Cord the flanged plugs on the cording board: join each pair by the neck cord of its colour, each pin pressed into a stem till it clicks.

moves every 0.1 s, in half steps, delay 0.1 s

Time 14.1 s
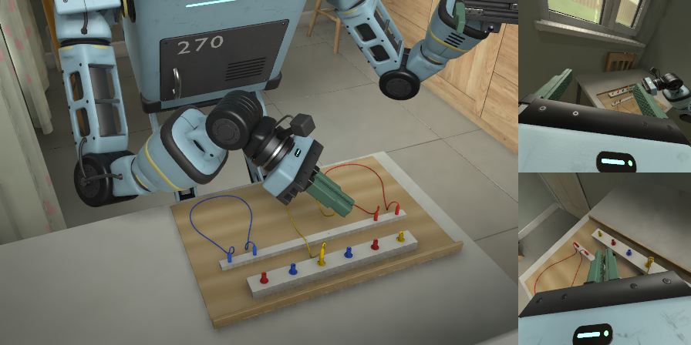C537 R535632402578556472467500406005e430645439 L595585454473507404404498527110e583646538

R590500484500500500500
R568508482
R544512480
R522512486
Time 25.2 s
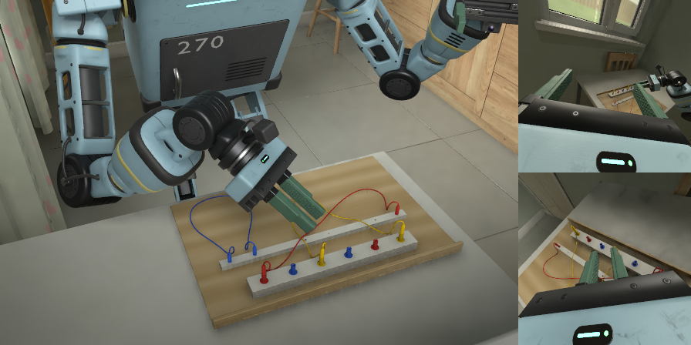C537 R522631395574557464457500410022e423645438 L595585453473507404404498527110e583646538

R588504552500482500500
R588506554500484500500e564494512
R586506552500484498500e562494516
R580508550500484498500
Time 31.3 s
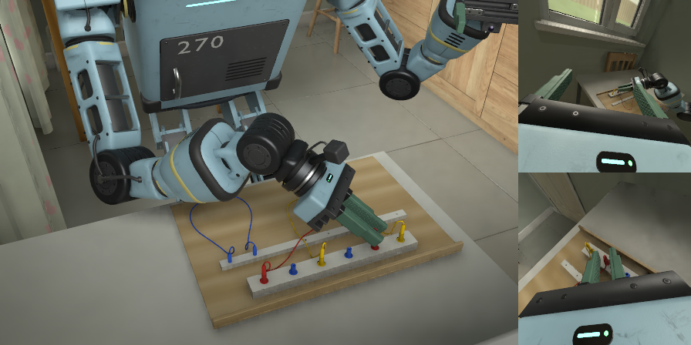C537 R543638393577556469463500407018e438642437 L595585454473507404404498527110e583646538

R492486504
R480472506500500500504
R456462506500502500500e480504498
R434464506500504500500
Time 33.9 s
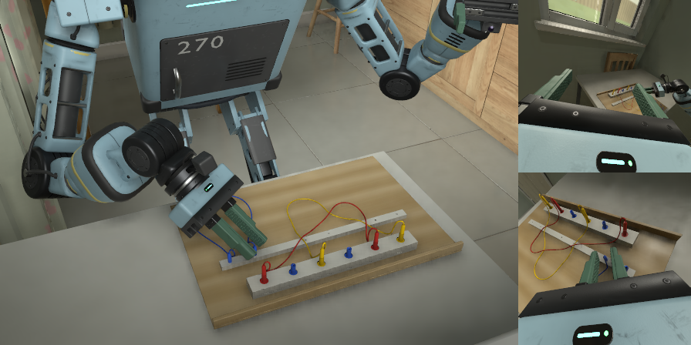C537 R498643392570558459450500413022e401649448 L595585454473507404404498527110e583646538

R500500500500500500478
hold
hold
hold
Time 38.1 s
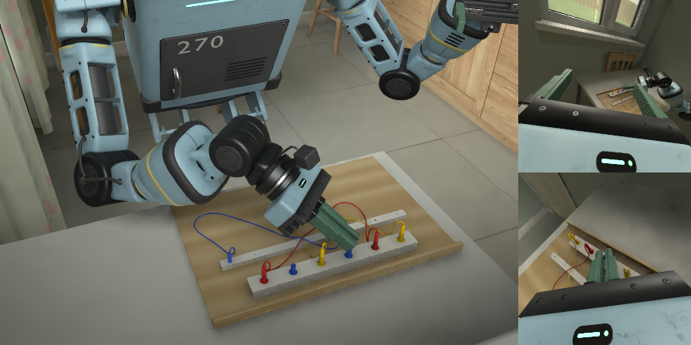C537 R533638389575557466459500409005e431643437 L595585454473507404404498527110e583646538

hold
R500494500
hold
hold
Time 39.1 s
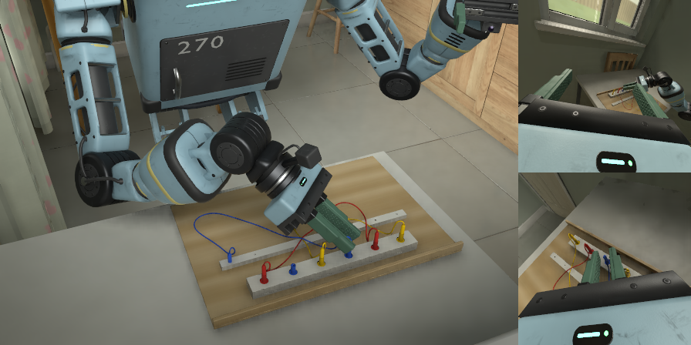C537 R532637389574559466458500409018e431643436 L595585453473507404404498527110e583646538

R438464506500504500500
R418480502500508500500
R406500496500510502500e434516518
R402508492502512502500
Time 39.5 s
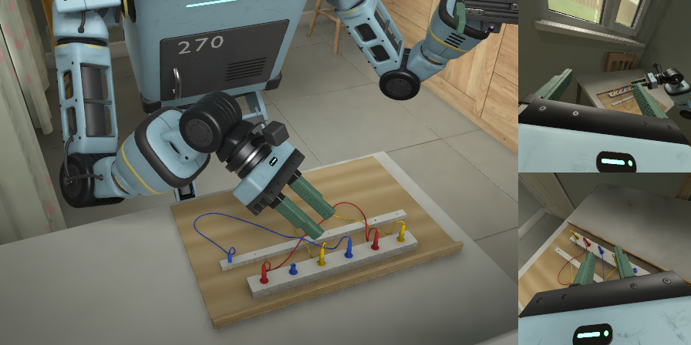C537 R519630390573558463455500411036e422643436 L595585454473507404404498527110e583646538

R402510492502512500500
R404512492500510500500
R410514494500510502500
R434518496500508502500
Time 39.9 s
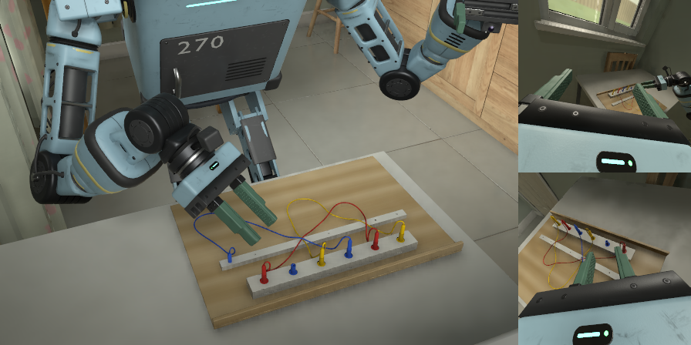C537 R498632389569559458448500415036e406646441 L595585454473507404404498527110e583646538

R460524496500506500500
R482522498
R494514500
R500508500
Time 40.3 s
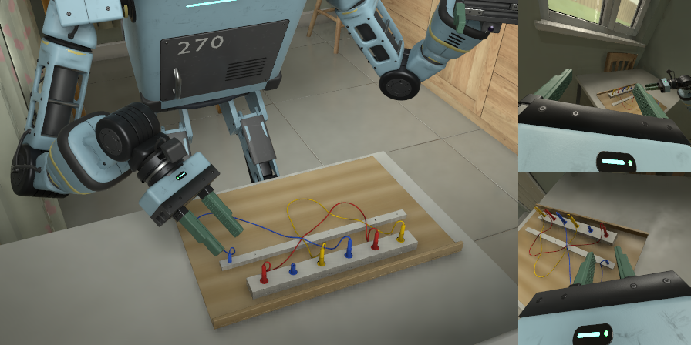C537 R488636388567559455444500417036e396647447 L595585454473507404404498527110e583646538

hold
hold
hold
R504512500
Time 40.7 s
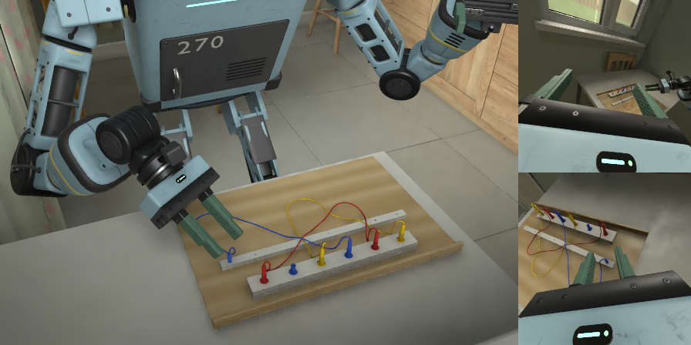C537 R488637388567559455444500417036e396647447 L595585454473507404404498527110e583646538

R506524500
R504530500
R502526498
R500516500
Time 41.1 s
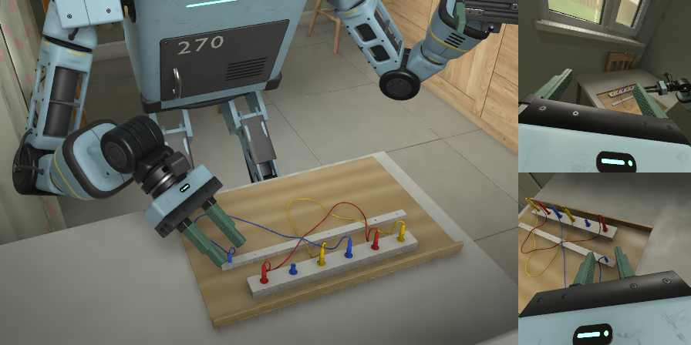C537 R488642388567559455444500417036e396648449 L595585454473507404404498527110e583646538

hold
hold
R500498500500500500464
hold
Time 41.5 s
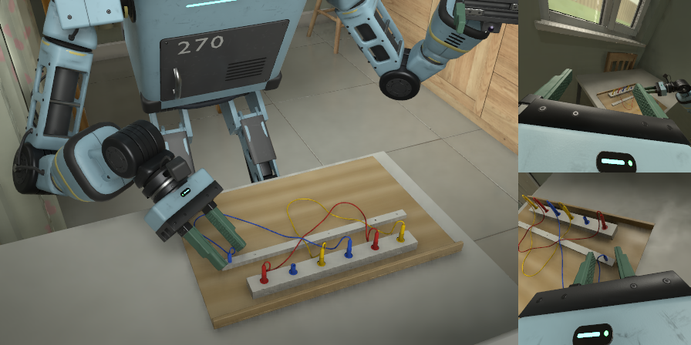C537 R488643388567559455444500417035e396648451 L595585454473507404404498527110e583646538

R500500500
hold
hold
hold
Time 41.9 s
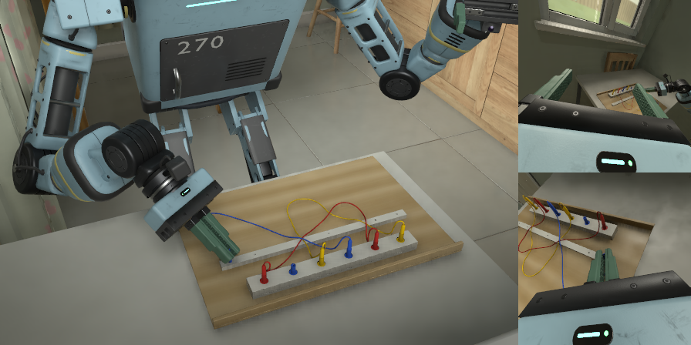C537 R488643388567559455444500417004e396648450 L595585454473507404404498527110e583646538

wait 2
R500486500
R502472500
R504458498
R514454496500498500500
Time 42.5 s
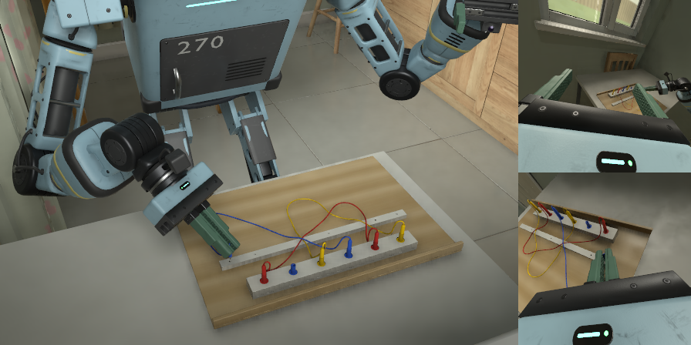C537 R489639388567559455444500417004e396648449 L595585454473507404404498527110e583646538

R542462490500496500500
R570476484500494500500
R584490480500494500500
R580498480500496500500
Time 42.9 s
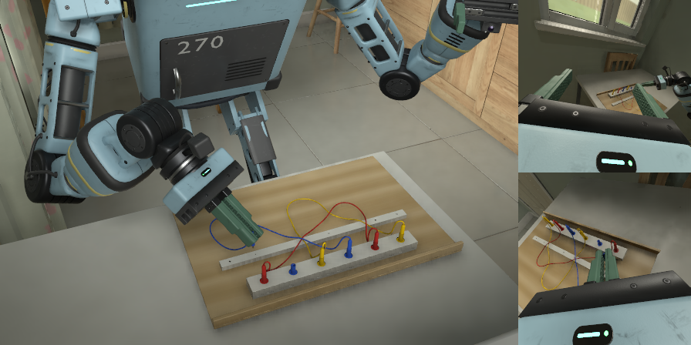C537 R500632385568559457447500415004e406645441 L595585453473507404404498527110e583646538

R562506480500498500500
R540510480500498500500
R520512488
R506510496
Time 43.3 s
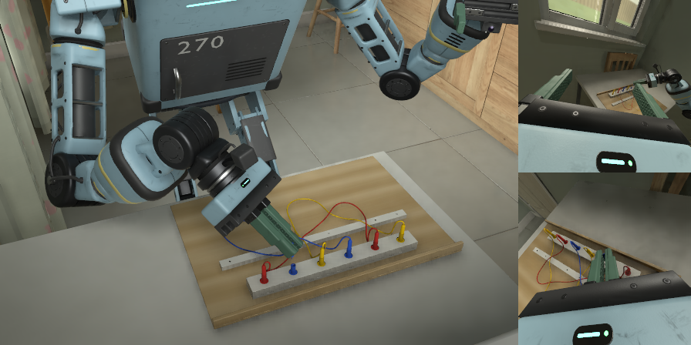C537 R512634381569560459448500414004e417643436 L595585453473507404404498527110e583646538

hold
R498502500
hold
hold
hold
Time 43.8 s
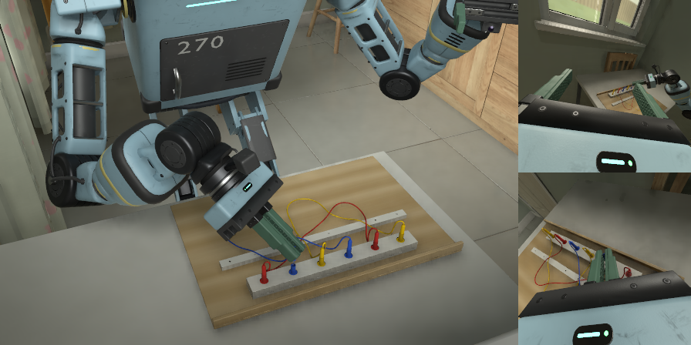C537 R512635381569559459448500414004e418644436 L595585454473507404404498527110e583646538

R500504500
R500506500
R498508500
R498510500
R500512500
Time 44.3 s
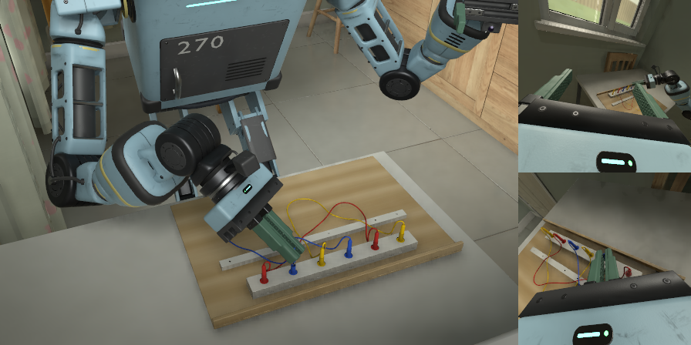C537 R512636381569559459448500414004e417644437 L595585454473507404404498527110e583646538

R500514500
R500520500
R500522500
R500518500
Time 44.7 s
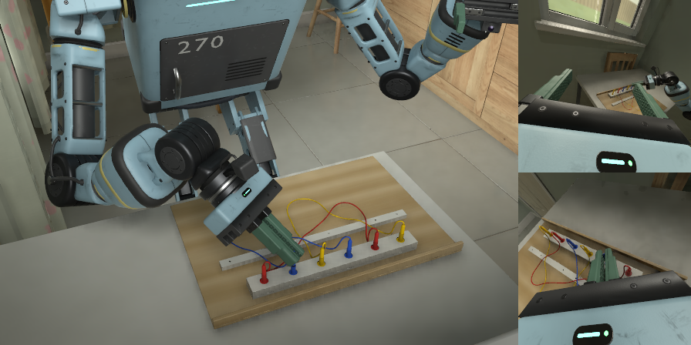C537 R512637381569559458448500414004e416645438 L595585454473507404404498527110e583646538

hold
hold
R500508500502500504514
R500502500502500504513
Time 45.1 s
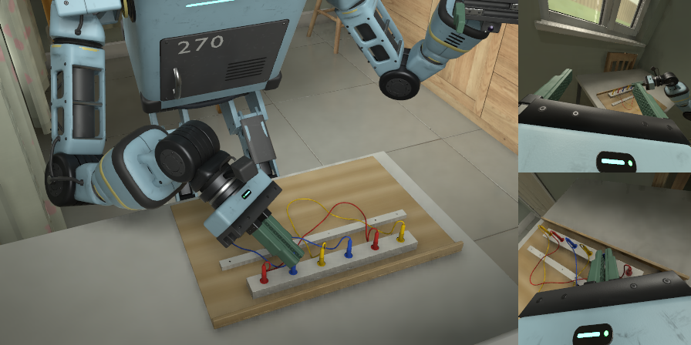C537 R512638381570558458448500414004e416645438 L595585454473507404404498527110e583646538

R500500498
hold
hold
hold
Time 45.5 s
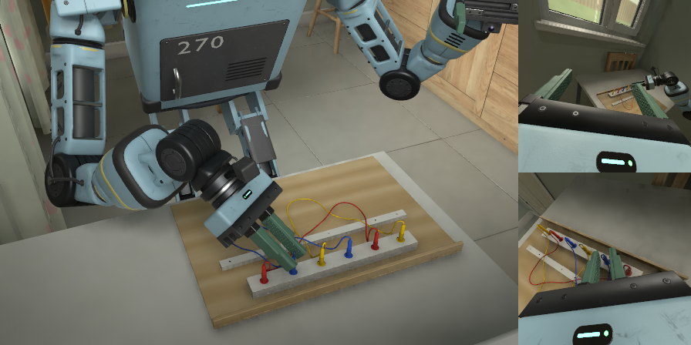C537 R512638381569559458448500414017e417645437 L595585454473507404404498527110e583646538

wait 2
R494486504
R486470510500500500540
R474452516500500500540e494494494
R464438522500500500534
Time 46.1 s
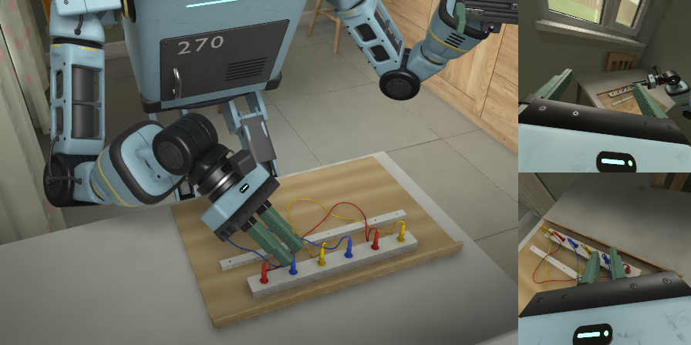C537 R510635382569559458448500414026e416644437 L595585453473507404404498527110e583646538

R458428526
R454426528
R454428528
R458438524
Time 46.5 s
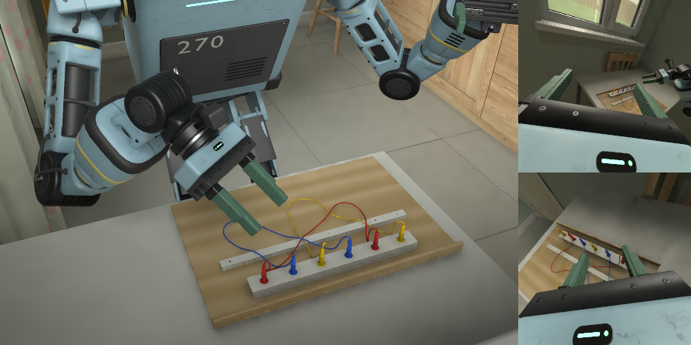C537 R501620387569559458448500414060e413641433 L595585454473507404404498527110e583646538

R470452518
R480470512
R492484506
hold
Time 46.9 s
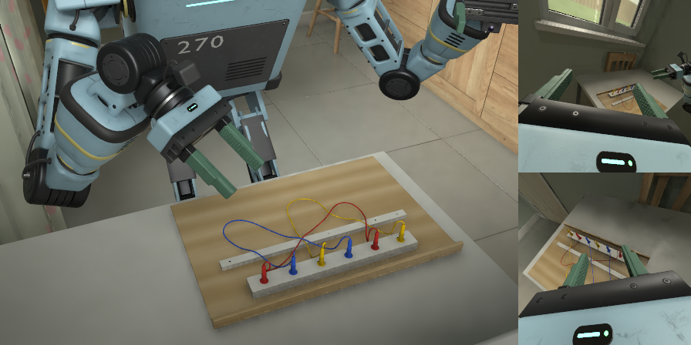C537 R494609392569559458448499414060e411637429 L595585454473507404404498527110e583646538

R500500500
hold
hold
hold
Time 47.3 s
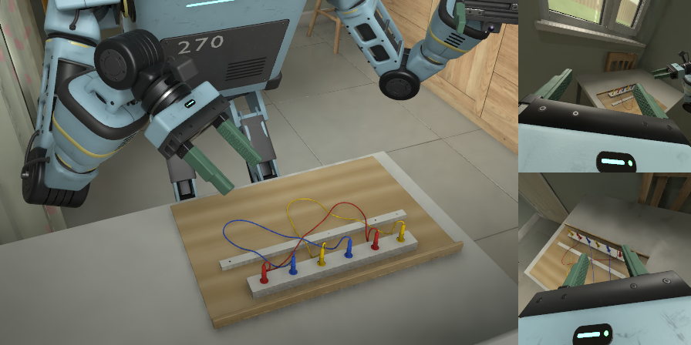C537 R494608392569559458448500414060e411637429 L595585454473507404404498527110e583646538

hold
hold
hold
hold
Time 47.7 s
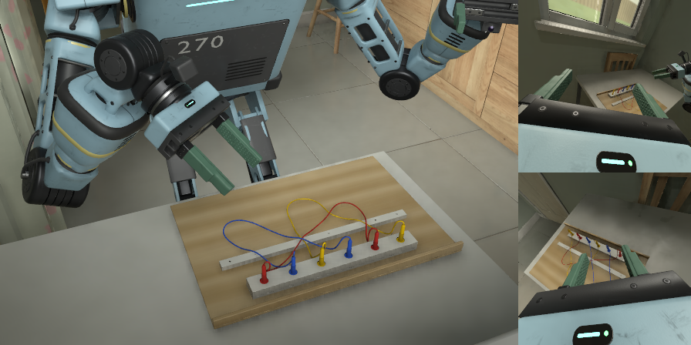C537 R494608392569559458448500414060e411637429 L595585454473507404404498527110e583646538

done
